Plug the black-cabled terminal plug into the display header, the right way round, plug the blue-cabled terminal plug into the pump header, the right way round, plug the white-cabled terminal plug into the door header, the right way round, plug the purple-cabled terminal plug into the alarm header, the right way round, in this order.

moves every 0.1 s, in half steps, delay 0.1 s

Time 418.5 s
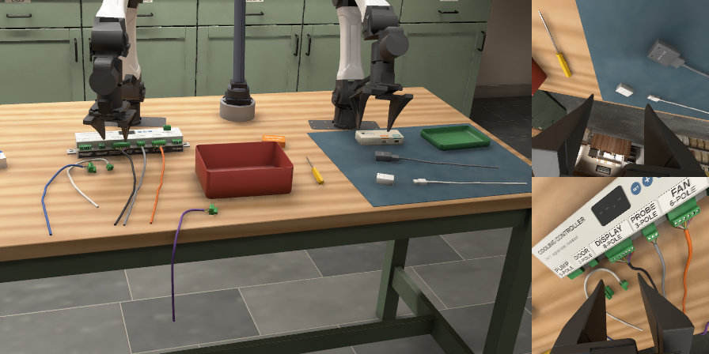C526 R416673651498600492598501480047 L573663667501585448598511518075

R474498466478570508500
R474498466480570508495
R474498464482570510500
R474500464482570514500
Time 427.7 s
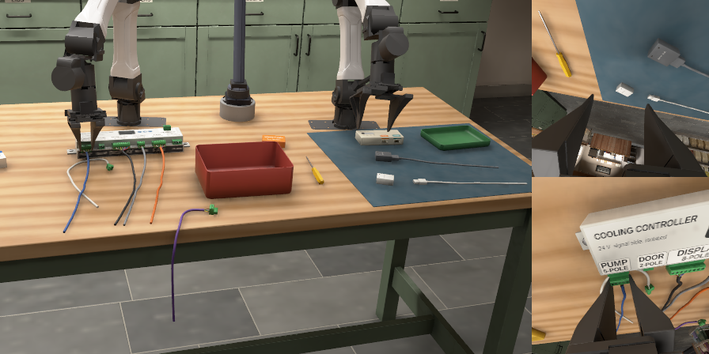C526 R400681653508597477595500532025 L573663667501585448598511518075

R494488760614516508500
R496488758614522510500
R496488758614520508500
hold
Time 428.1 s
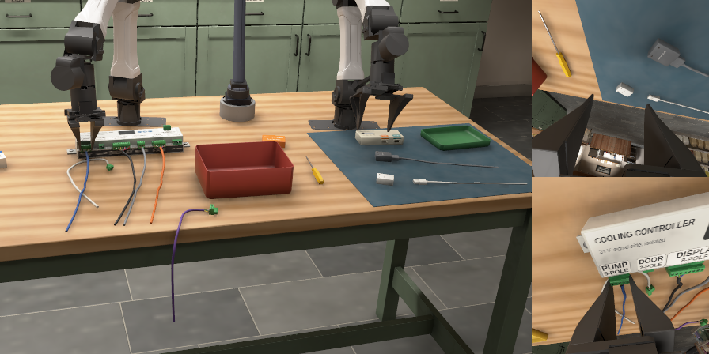C526 R399681654507597478596499527025 L573663667501585448598511518075

R498488756614502506500
R500488754612494504500
R500488754612494504500
hold
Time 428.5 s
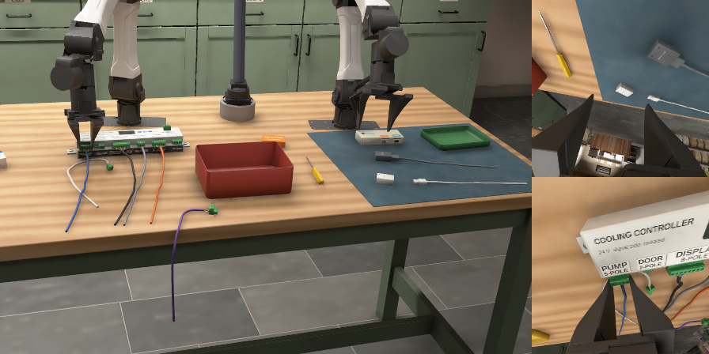C526 R400681654508597478596499529025 L573663667501585448598511518075

R498488754614506508500
R496488756614510508500
hold
R497490744608506507500
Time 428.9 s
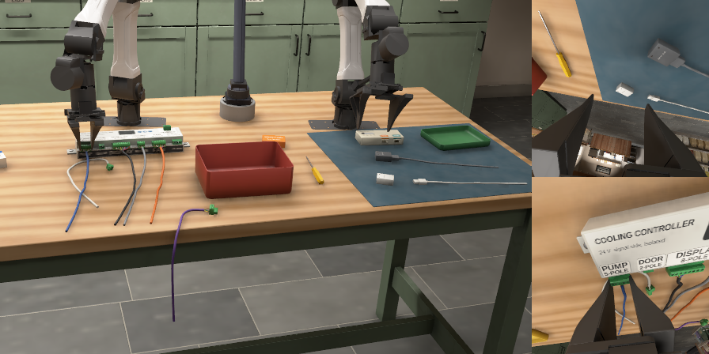C526 R400681652508597475596499529025 L573663667501585448598511518075

R499500692584504505500
R500508630556504503500
R503506564528502502500
R506498506502500500500
R508490470486498498500
R505484448478496498500
R505482444476496498500
R505482448478498498500
R502490474488500500500
R500498500500500500500
R500500504502500500500
hold
hold
R502500500500500502500
R500500500500502502511
R500500500500502502500
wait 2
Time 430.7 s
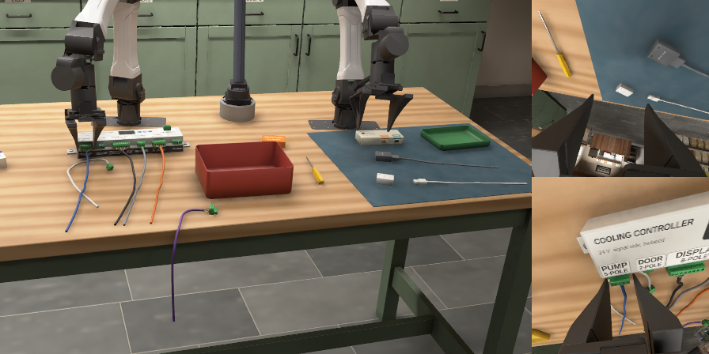C526 R400681652507597476596500529036 L573663667501585448598511518075

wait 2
R500488496
R502476494496502502500
R510464488492502506500
R522460484490500512494
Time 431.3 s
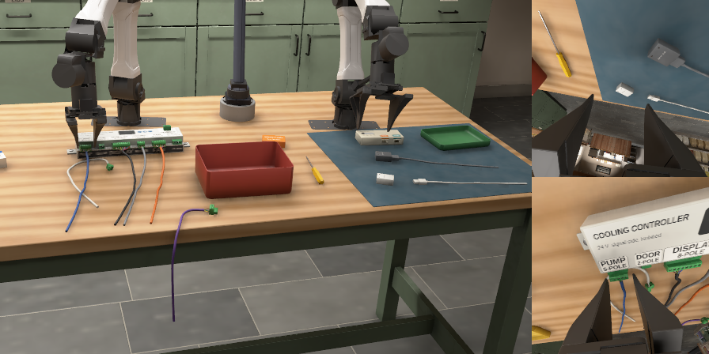C526 R401678651506596474596502528036 L573663667501585448598511518075

R546468477482498524500
R568484477476498534494
R576502481475498536500
R566516485478498532500
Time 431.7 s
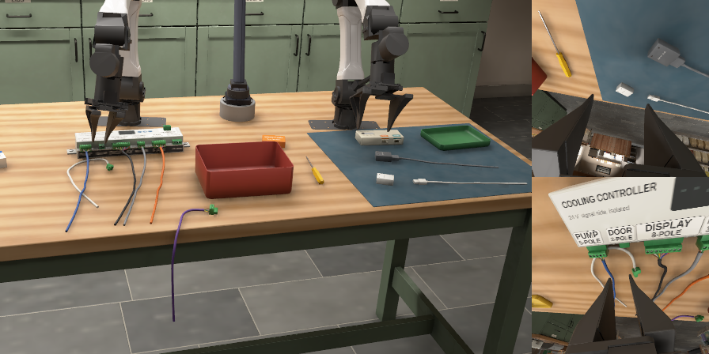C526 R413674647488591461593525528025 L573663667500585448598511518075

R544518491486498522500
R524512496494500512500
R508508500498500506500
hold
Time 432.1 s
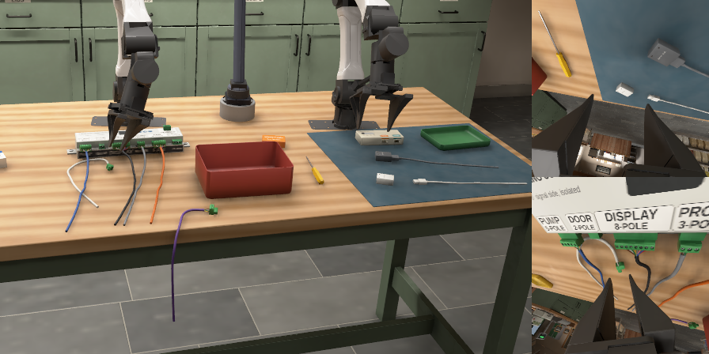C526 R419676645478586455589536527025 L573663667501585448598511518075

hold
hold
R496514494500502502500
R492524488498502504500
R490534484498502506500
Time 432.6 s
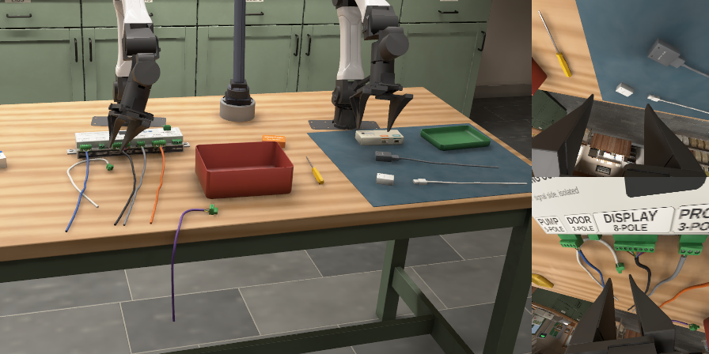C526 R419678645477586455589537526025 L573663667500585448598511518075

R488536482
R490532484
R492526488500500500495
R496520494
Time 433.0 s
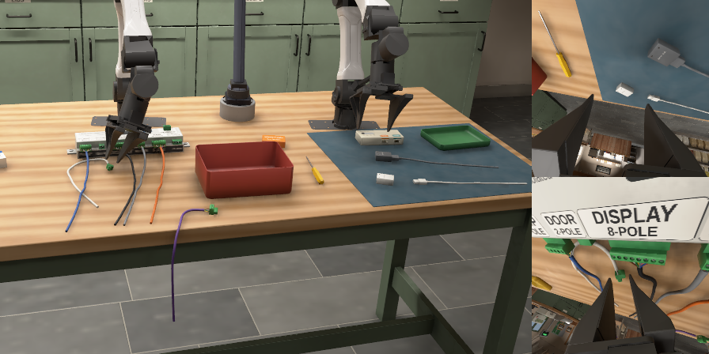C526 R417684641475585454589539525022 L573663667501585448598511518075

R498514498
hold
hold
R498504500502500500494
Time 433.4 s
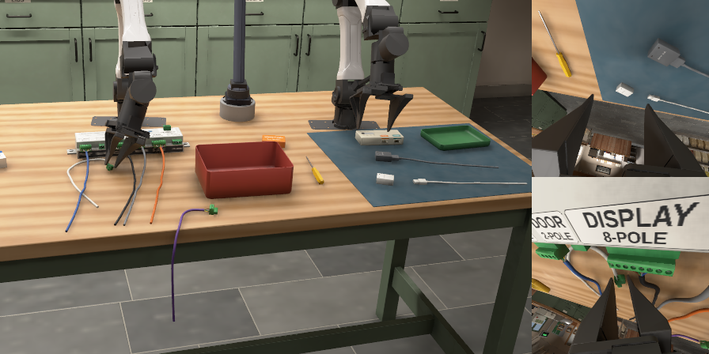C526 R417686641475585454589539525020 L573663667501585448598511518075

R498506500
hold
R500506500500500500493
R500506500500500500493
